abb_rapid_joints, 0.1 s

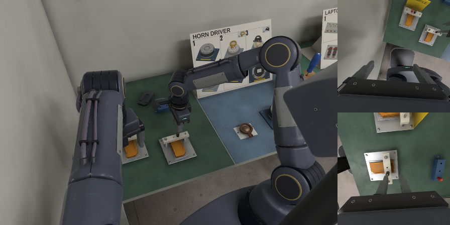R joints -4 43 19 94 -38 58 -36, 485 -88 894, 0 0 -100, 98 -19 0, 30. L joints -21 -2 2 102 -18 88 24, 336 193 1126, 0 0 -100, 0 -100 0, 110. Torso joints 496. Camera -36 276 1693, 56 -35 -75, -51 -86 1
T_ROB_R: MoveAbsJ [-4.2,43.4,18.6,93.7,-38.0,57.9,-35.6], vmax, fine, tool0;
T_ROB_R: g_MoveTo 30.2;
T_ROB_L: MoveAbsJ [-20.7,-1.9,1.5,102.2,-18.5,87.5,24.3], vmax, fine, tool0;
T_ROB_L: g_MoveTo 110.0;
Set_torso [495.7];

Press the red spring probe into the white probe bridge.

T_ROB_R: MoveAbsJ [-1.1,46.8,19.5,84.0,-38.0,62.9,-41.9], vmax, fine, tool0;
T_ROB_R: g_MoveTo 35.6;
T_ROB_L: MoveAbsJ [-20.7,-1.9,1.5,102.0,-18.5,87.7,24.3], vmax, fine, tool0;
Set_torso [494.7];
